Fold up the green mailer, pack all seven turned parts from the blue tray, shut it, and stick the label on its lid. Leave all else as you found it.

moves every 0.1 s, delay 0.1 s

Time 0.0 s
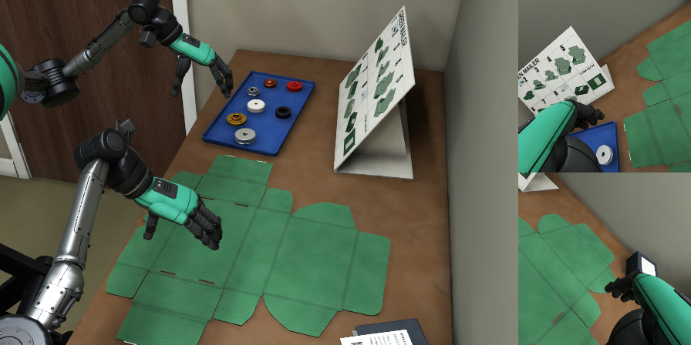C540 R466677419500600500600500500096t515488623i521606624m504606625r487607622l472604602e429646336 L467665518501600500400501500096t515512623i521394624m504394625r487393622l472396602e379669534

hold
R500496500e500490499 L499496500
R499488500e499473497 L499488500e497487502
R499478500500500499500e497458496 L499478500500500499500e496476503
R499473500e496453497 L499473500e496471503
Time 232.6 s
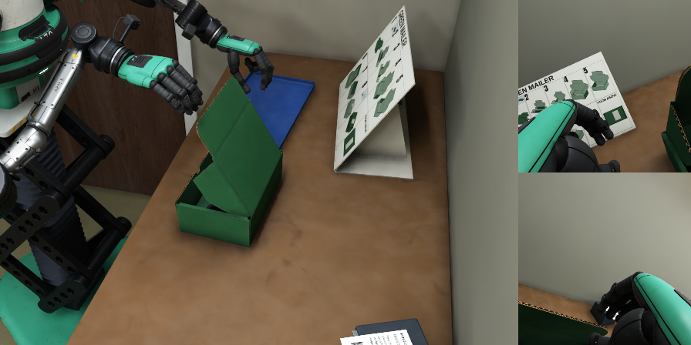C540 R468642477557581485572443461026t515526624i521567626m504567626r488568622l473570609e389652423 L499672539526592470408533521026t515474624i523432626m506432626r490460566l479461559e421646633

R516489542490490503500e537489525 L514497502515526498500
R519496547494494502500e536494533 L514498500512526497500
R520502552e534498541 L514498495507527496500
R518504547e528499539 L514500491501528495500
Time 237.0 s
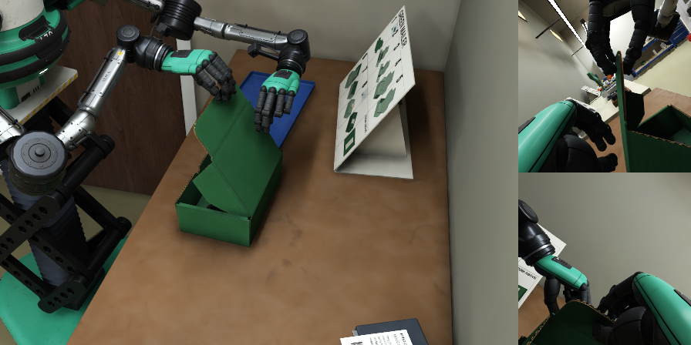C540 R482655501559579481575438476005t516539625i521562626m504556625r487559621l472555610e402654439 L503675499481582446528558577009t515465624i524441625m506441625r490460566l478461559e449649581

Rt500505498i500496499m500498499l500500499
Rt502517493i499490497m501495498r500498500l500499499
Rt503527486i499484494m501491496r500497499
Rt504529484i499486494m501491496r501496499
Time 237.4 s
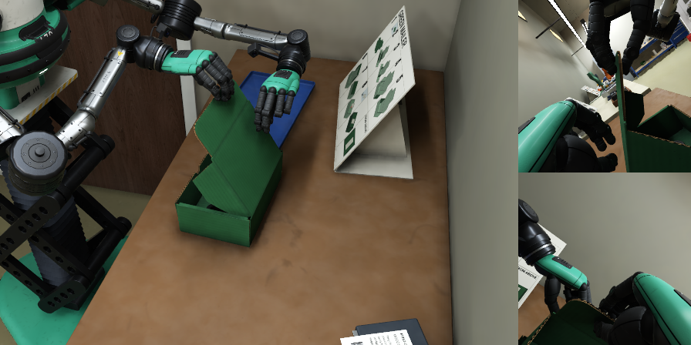C540 R482655501559579481575438476000t516543623i521555624m504556625r488557621l472557609e402654439 L503675499481582446528558577009t515465624i524441625m506441625r490460566l478461559e449649581

Rm500490496l501497499
hold
Rm501490495
Rt503527486
hold
R499499500
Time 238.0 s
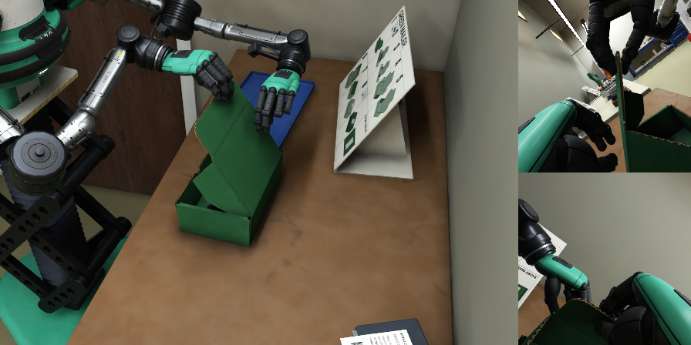C540 R482655501559579481575438476000t516543623i521555624m505555625r488557621l472556609e402654439 L503675499481582446528558577009t515465624i524441625m506441625r490460566l478461559e449649581

hold
R498498500
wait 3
R495502501498500492500e497500496
R491506502496500485500e494503495
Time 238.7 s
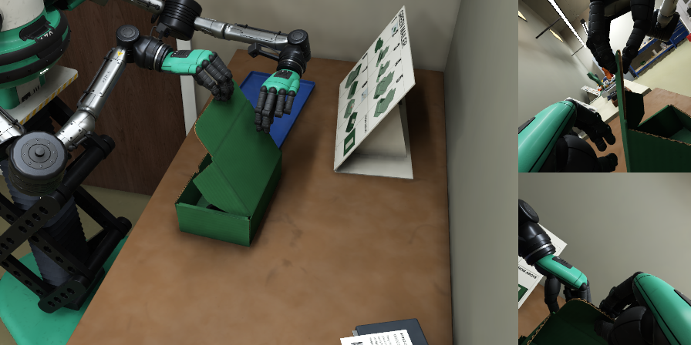C540 R482655501559578481575438476000t516543623i521555624m505555625r488557621l472556609e402654438 L503675499481582446528558577009t515465624i524441625m506441625r490460566l478461559e449649581

R489509503495500481500e492506496
R490510503495501481500e493507498
R491511503495501481500
R492512502495501481500
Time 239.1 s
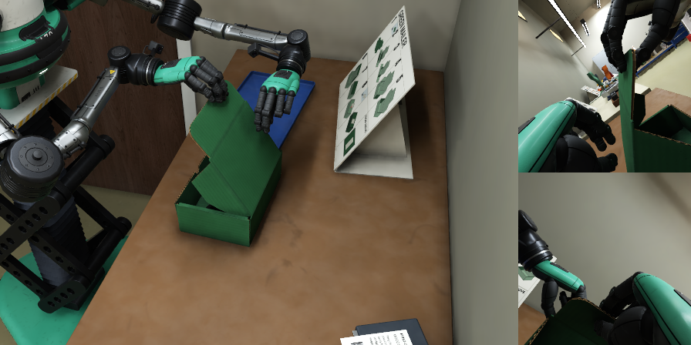C540 R479658502577559476556419482000t516543623i521555624m505555625r488557621l472558609e399656437 L503675499481582446528558577009t515465624i524441625m506441625r490460566l478461559e449649581

R492514502494501481500
R494515501494501481500r500497499l502494498
R495518501495500481500 L499501500
R497520500495500481500e500507510 L498502500
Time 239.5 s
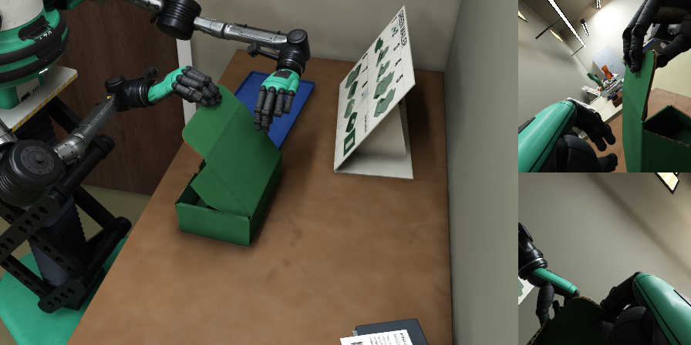C540 R476662503590534471533406491000t516543623i521556624m505555625r488557621l473559610e397660438 L503675499481582446528558577009t515465624i524441625m506441625r490460566l478461559e449649581

R498521500495501481500e502507513 L497502501
R500523499495501481500t503526487r500497499l501495499 L497501501
R503526498496500481500e498514521 L498501501
R506526497496500482500e495517524 L498501500
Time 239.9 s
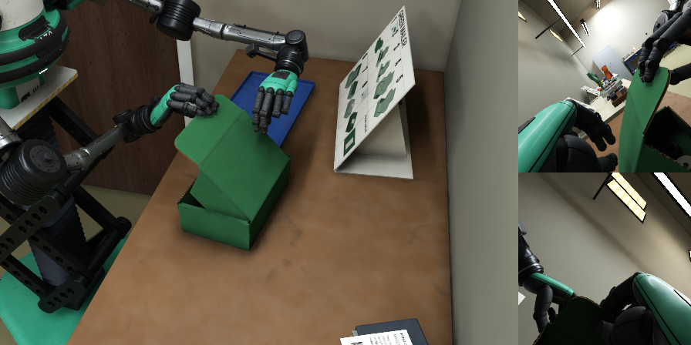C540 R475670503595507470507400499000t516543623i521556624m505555625r488557621l473560610e397663445 L502676499481582446528558577009t515465624i524441625m506441625r490460566l478461559e449650583

R506519497497500489500e496513518
hold
R502501498501500499500 L500500500
hold
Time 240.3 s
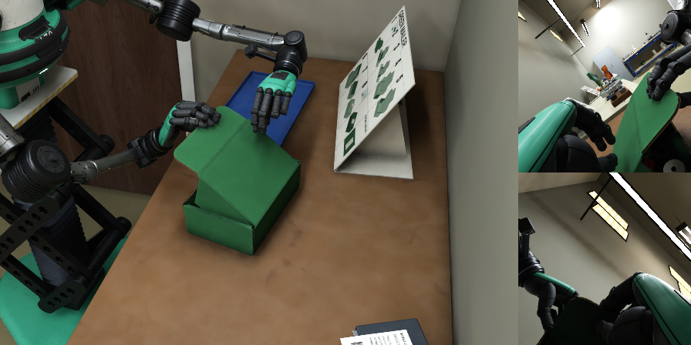C540 R476675503595493470494400503000t515544623i521556624m505555625r488557621l474560610e396666449 L501676499481582446528558577009t515465624i524441625m506441625r490460566l478461559e448650583

hold
Rt504525488r500496498l499494498
R502503498t502513495i500493498m500495498r500498499l500497499
R501507498502501500500t500501500i500501500m500499500r501500500l501500500
R501510498502501501500t500499500m500501500r500501500l500501500e493508505
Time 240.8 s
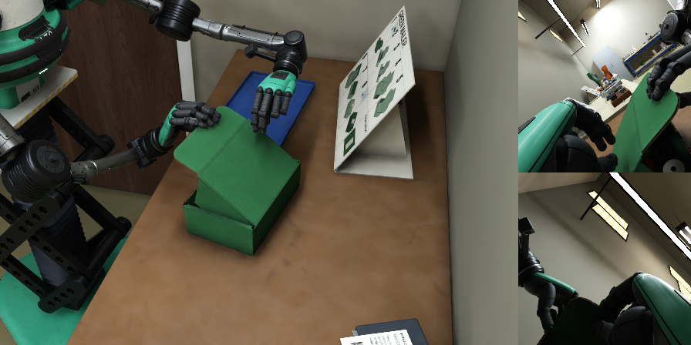C540 R476676503595493470494400503000t516543623i521557625m505556625r487557621l474560610e396667449 L501676499481582446528558577009t515465624i524441625m506441625r490460566l478461559e448650583

R501511498502500502500t500499500i500501500m500501500r500502500l500501500e491509505
R502512498501500503500t500498499i500501499m500502499r500502500l500502500e492508504
R503512498501500503500t500497500i500502500r500503500l500502500
R503512499502500504500t500488500i500509500m500509499r500508500l500505499
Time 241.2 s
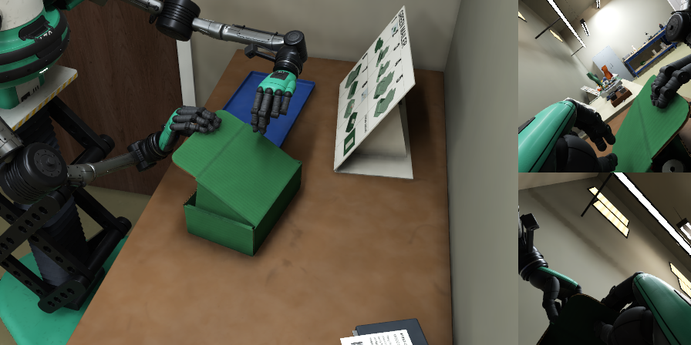C540 R476680502595496470497400502003t516541623i521560625m505559625r488560621l474563610e393670451 L501676499481582446528558577009t515465624i524441625m506441625r490460566l478461559e448650583

R503510499502500505500t500485501i500515500m499511499r500510500l499511499
R500503500502500505500m499512499
R495492501t499493501i500504500m499505500l498507499
R493481502501500502500i500497501m500500501
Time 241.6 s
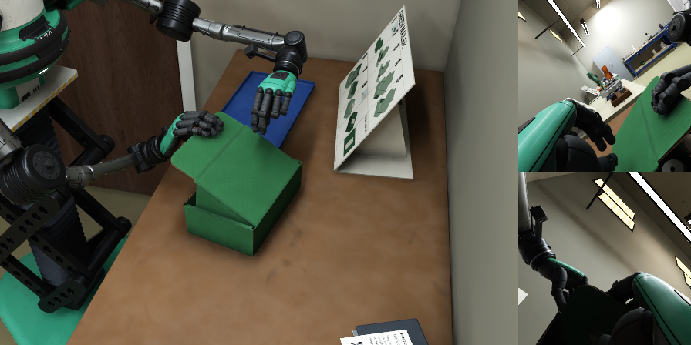C540 R477683502595503470503400499031t515527624i521574625m504571624r488569621l473574609e392670450 L501676499481582446528558577009t515465624i524441625m506441625r490460566l478461559e448650583

R494472502501500503500i500495501l499501500
R494467502502500506500l500497501
R490464503503500510500e499492482
R489464503505501516500l500497500e498492484
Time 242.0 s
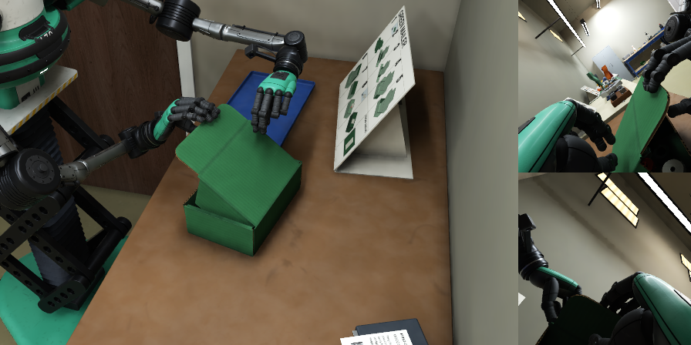C540 R474672503595510470510401497030t515524624i521570626m504570625r488570621l472574609e391668443 L501676499481582446528558577009t515465624i524441625m506441625r490460566l478461559e448650583

R493466502507501523500e498494488
R502469499509500527500l500499500e501495493
R512471496509500528500e508493498
R521472493509500529500e515491504
